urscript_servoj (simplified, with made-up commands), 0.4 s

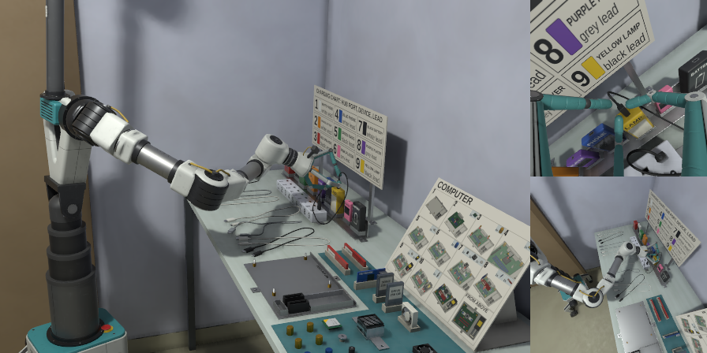R joints 52 54 -57 95 7 -62 -129, 805 -472 120, 80 -39 -46, -56 -20 -80, 25, tips 0 -19 168, 16 10 168, -16 9 168. Torso joints 290. Base. Camera -619 -1906 796, 57 76 -31, 80 -60 1
servoj([0.9134, 0.9503, -0.9924, 1.6515, 0.1197, -1.0890, -2.2582])
rq_move(219)
set_thumb([0.000, -0.019, 0.168])
set_index([0.016, 0.010, 0.168])
set_middle([-0.016, 0.009, 0.168])
set_torso([0.290])
set_base([0.000, 0.000, 0.0000])

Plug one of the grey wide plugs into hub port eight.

servoj([0.9074, 0.9647, -0.9887, 1.6910, 0.1203, -1.1145, -2.2521])
rq_move(220)
set_thumb([0.000, -0.019, 0.167])
set_index([0.016, 0.009, 0.167])
set_middle([-0.016, 0.010, 0.168])
set_base([0.000, 0.000, 0.0001])
